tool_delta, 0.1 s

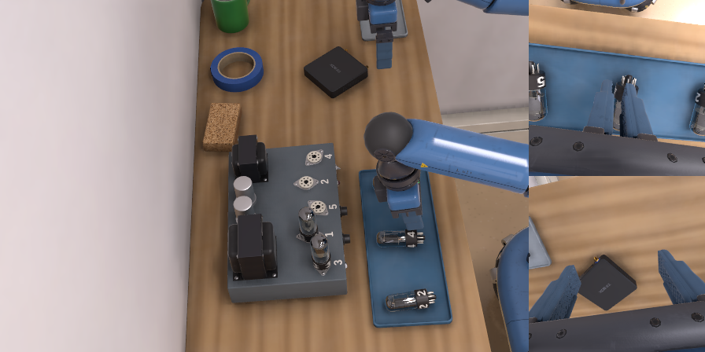R 105 1100 1177, 0 100 0, 2 0 -100, 94. L 127 1156 797, 20 98 -1, -6 1 -100, 14. Camera 1217, -9 78 62, 99 11 0

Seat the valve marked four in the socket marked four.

R500500500 L480510491500506500528
